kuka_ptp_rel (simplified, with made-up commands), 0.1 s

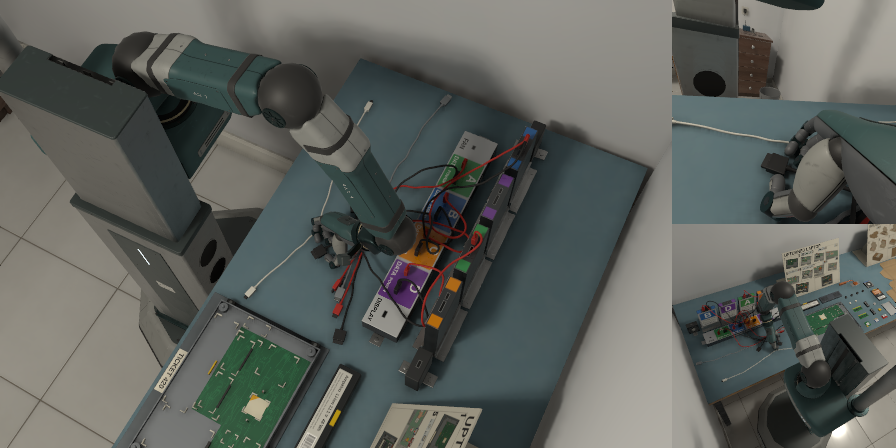R joints 94 64 91 70 -139, 5 -345 -3, -38 28 -88, 58 81 0, 18, tips 17 24 106, 17 70 107, 6 44 75. Torso joints 683. Base. Camera -516 -762 1431, 37 26 -89, 45 -89 -7

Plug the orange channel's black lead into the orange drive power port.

PTP_REL {A1 0.08, A2 -0.04, A3 -0.01, A4 0.04, A5 -0.27}
GRIP(17.9)
SET_thumb({thumb_x 0.1, thumb_y 2.2, thumb_z -0.2})
SET_index({index_x 0.0, index_y -2.7, index_z 0.6})
